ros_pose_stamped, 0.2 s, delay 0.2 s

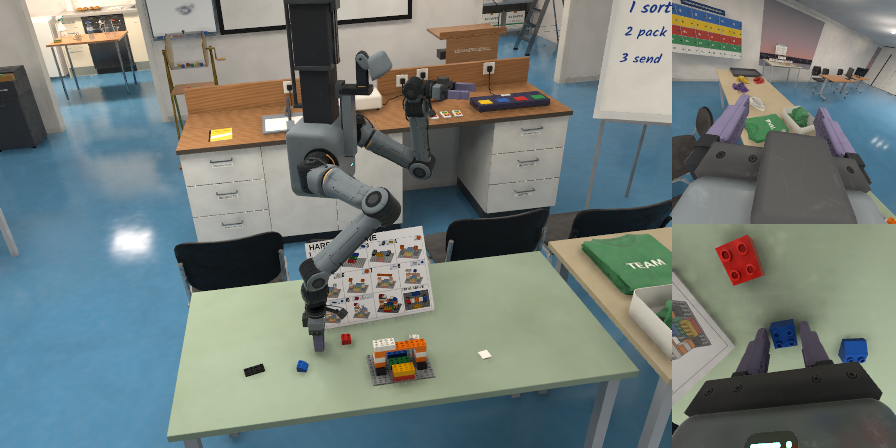R 127 -568 781, 0 0 -100, 24 -97 0, 43. L 518 127 1421, 99 -15 2, -15 -99 3, 94. Base. Camera 636 -1854 2014, -27 82 -50, 96 28 -6
right_pose: {position: {x: 0.1273, y: -0.5682, z: 0.7810}, orientation: {x: -0.993, y: -0.122, z: -0.001, w: 0.002}}
right_gripper: {position: 0.0433}
left_pose: {position: {x: 0.5180, y: 0.1272, z: 1.4213}, orientation: {x: 0.700, y: -0.045, z: 0.710, w: 0.065}}
left_gripper: {position: 0.0940}
base: {forward: 0.0000, left: 0.0000, turn_left: 0.000}

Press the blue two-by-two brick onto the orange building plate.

right_pose: {position: {x: 0.1273, y: -0.5681, z: 0.7792}, orientation: {x: -0.993, y: -0.122, z: -0.001, w: 0.001}}
right_gripper: {position: 0.0000}
